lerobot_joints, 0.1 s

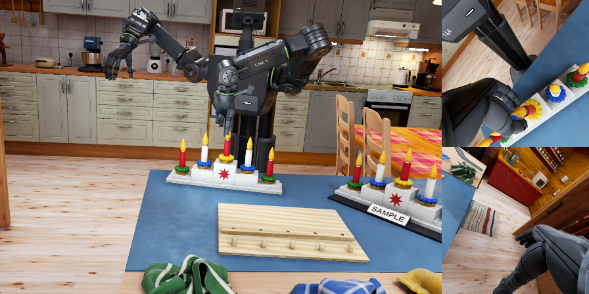R joints -14 128 26 114 101 -53 45, 493 -284 336, 0 0 -100, 100 0 0, 81, tips 13 -10 103, 18 89 104, 3 90 105, -11 90 102, -24 88 86. L joints 125 28 -128 106 132 -68 -103, 436 107 184, 35 13 -93, 87 32 38, 25, tips 12 -19 104, 19 -58 105, 5 -56 105, -8 -35 48, -18 -35 44. Torso joints 710. Base. Camera 1595 601 480, -88 -39 -26, -42 90 7
{"right_j1.pos": -13.6, "right_j2.pos": 128.2, "right_j3.pos": 25.8, "right_j4.pos": 114.5, "right_j5.pos": 101.4, "right_j6.pos": -53.2, "right_j7.pos": 45.4, "right_grip.pos": 100, "right_thumb_x.pos": 12.5, "right_thumb_y.pos": -10.4, "right_thumb_z.pos": 103.3, "right_index_x.pos": 17.7, "right_index_y.pos": 89.0, "right_index_z.pos": 104.3, "right_middle_x.pos": 3.3, "right_middle_y.pos": 89.6, "right_middle_z.pos": 105.3, "right_ring_x.pos": -10.6, "right_ring_y.pos": 89.9, "right_ring_z.pos": 102.2, "right_little_x.pos": -23.7, "right_little_y.pos": 87.8, "right_little_z.pos": 85.8, "left_j1.pos": 124.8, "left_j2.pos": 27.5, "left_j3.pos": -127.5, "left_j4.pos": 106.4, "left_j5.pos": 132.2, "left_j6.pos": -67.6, "left_j7.pos": -103.5, "left_grip.pos": 32, "left_thumb_x.pos": 11.8, "left_thumb_y.pos": -19.0, "left_thumb_z.pos": 104.2, "left_index_x.pos": 19.2, "left_index_y.pos": -57.7, "left_index_z.pos": 104.9, "left_middle_x.pos": 4.7, "left_middle_y.pos": -56.3, "left_middle_z.pos": 104.6, "left_ring_x.pos": -8.0, "left_ring_y.pos": -35.2, "left_ring_z.pos": 47.6, "left_little_x.pos": -18.4, "left_little_y.pos": -34.7, "left_little_z.pos": 43.7, "t1.pos": 709.6, "forward.pos": 0.0, "left.pos": 0.0, "turn_left.pos": 0.0}

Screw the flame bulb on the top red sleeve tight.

{"right_j1.pos": -13.6, "right_j2.pos": 128.2, "right_j3.pos": 25.8, "right_j4.pos": 114.5, "right_j5.pos": 101.4, "right_j6.pos": -53.2, "right_j7.pos": 45.4, "right_grip.pos": 100, "right_thumb_x.pos": 12.5, "right_thumb_y.pos": -10.3, "right_thumb_z.pos": 103.3, "right_index_x.pos": 17.8, "right_index_y.pos": 89.0, "right_index_z.pos": 104.3, "right_middle_x.pos": 3.3, "right_middle_y.pos": 89.6, "right_middle_z.pos": 105.3, "right_ring_x.pos": -10.6, "right_ring_y.pos": 89.9, "right_ring_z.pos": 102.2, "right_little_x.pos": -23.7, "right_little_y.pos": 87.8, "right_little_z.pos": 85.8, "left_j1.pos": 125.1, "left_j2.pos": 30.6, "left_j3.pos": -127.9, "left_j4.pos": 107.8, "left_j5.pos": 130.0, "left_j6.pos": -58.9, "left_j7.pos": -66.1, "left_grip.pos": 36, "left_thumb_x.pos": 12.9, "left_thumb_y.pos": -18.0, "left_thumb_z.pos": 104.2, "left_index_x.pos": 19.3, "left_index_y.pos": -60.6, "left_index_z.pos": 105.0, "left_middle_x.pos": 4.7, "left_middle_y.pos": -59.6, "left_middle_z.pos": 104.6, "left_ring_x.pos": -8.1, "left_ring_y.pos": -33.8, "left_ring_z.pos": 52.0, "left_little_x.pos": -17.4, "left_little_y.pos": -32.7, "left_little_z.pos": 47.7, "t1.pos": 709.5, "forward.pos": 0.0, "left.pos": 0.0, "turn_left.pos": 0.0}
